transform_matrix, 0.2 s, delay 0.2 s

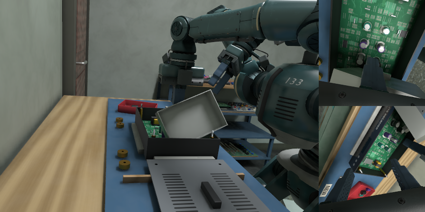R 317 -35 170, 54 8 -84, 56 71 43, 70. L 459 53 110, -1 1 -100, -100 0 1, 0. Base. Camera 648 643 272, -22 -94 -24, -97 20 10
right matrix: -0.626 0.559 0.544 0.317 0.702 0.707 0.081 -0.035 -0.340 0.433 -0.835 0.170; gripper: 0.070
left matrix: -0.003 -1.000 -0.008 0.459 -1.000 0.003 0.006 0.053 -0.006 0.008 -1.000 0.110; gripper: 0.000
base: 0.000 0.000 0.000

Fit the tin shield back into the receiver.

right matrix: -0.692 0.304 0.655 0.322 0.526 0.834 0.168 0.026 -0.495 0.461 -0.736 0.166
left matrix: -0.003 -1.000 -0.008 0.459 -1.000 0.003 0.006 0.053 -0.005 0.008 -1.000 0.110
base: 0.000 0.000 -0.001
